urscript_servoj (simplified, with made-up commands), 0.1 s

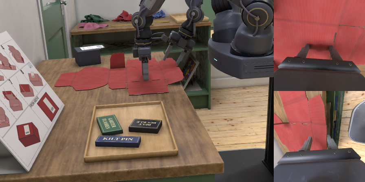R joints -36 47 -2 140 -125 38 65, 345 -67 32, 50 0 -87, -87 0 -50, 51. L joints -24 53 -11 97 -18 37 32, 470 71 15, 0 0 -100, 0 100 0, 70. Torso joints 489. Base. Camera 541 1457 407, -2 -95 -31, -100 4 -6
right: servoj([-0.6237, 0.8174, -0.0416, 2.4485, -2.1733, 0.6548, 1.1398])
right: rq_move(137)
left: servoj([-0.4132, 0.9314, -0.1907, 1.6960, -0.3067, 0.6466, 0.5502])
left: rq_move(93)
set_torso([0.489])
set_base([0.000, 0.000, 0.0000])

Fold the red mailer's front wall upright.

right: servoj([-0.6977, 0.7030, -0.1157, 2.4269, -2.0236, 0.5482, 0.9713])
right: rq_move(138)
left: servoj([-0.4068, 0.9514, -0.1917, 1.6952, -0.3085, 0.6277, 0.5489])
set_base([0.000, 0.000, 0.0001])
